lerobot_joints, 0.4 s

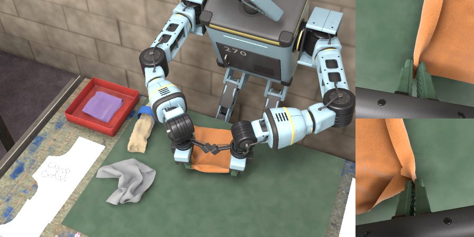R joints 113 6 -85 55 90 -89 -55, 612 -25 896, -5 9 -99, 97 24 -3, 4. L joints 120 28 -97 83 96 -81 -20, 570 131 895, -2 -8 -100, -97 -26 4, 8. Torso joints 393. Base. Camera 1406 369 2158, -58 -31 -75, -44 90 -3
{"right_j1.pos": 113.5, "right_j2.pos": 5.9, "right_j3.pos": -85.4, "right_j4.pos": 55.3, "right_j5.pos": 89.8, "right_j6.pos": -89.0, "right_j7.pos": -54.7, "right_grip.pos": 3, "left_j1.pos": 120.2, "left_j2.pos": 28.0, "left_j3.pos": -97.4, "left_j4.pos": 83.3, "left_j5.pos": 96.5, "left_j6.pos": -80.6, "left_j7.pos": -20.4, "left_grip.pos": 8, "t1.pos": 393.1, "forward.pos": 0.0, "left.pos": 0.0, "turn_left.pos": 0.0}

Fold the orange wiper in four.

{"right_j1.pos": 112.4, "right_j2.pos": 3.5, "right_j3.pos": -85.6, "right_j4.pos": 49.9, "right_j5.pos": 88.5, "right_j6.pos": -87.1, "right_j7.pos": -57.7, "right_grip.pos": 3, "left_j1.pos": 118.9, "left_j2.pos": 27.1, "left_j3.pos": -97.8, "left_j4.pos": 80.5, "left_j5.pos": 94.6, "left_j6.pos": -79.2, "left_j7.pos": -22.2, "left_grip.pos": 5, "t1.pos": 393.1, "forward.pos": 0.0, "left.pos": -0.1, "turn_left.pos": 0.0}
